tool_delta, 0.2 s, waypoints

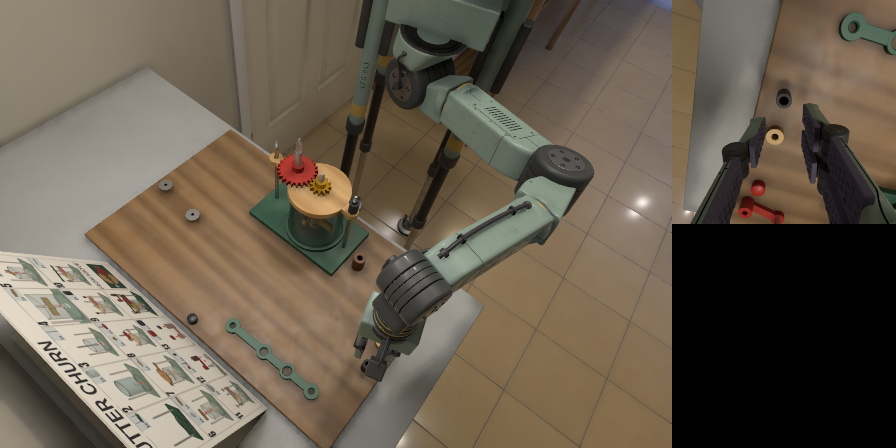R 146 717 224, 0 100 1, -93 0 37, 33. Base. Camera 807, 9 84 54, 99 -11 0

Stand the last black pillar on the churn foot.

R503499506501501499500 B500500500
